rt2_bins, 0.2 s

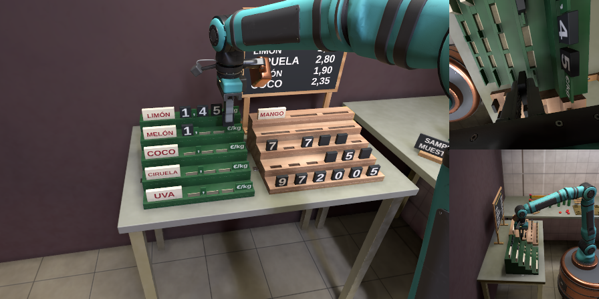R 539 447 141, 0 0 -100, 90 43 0, 10. Camera -169 280 526, 80 20 -57, 25 -97 2

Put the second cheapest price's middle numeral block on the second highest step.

0 124 157 124 128 128 128 255
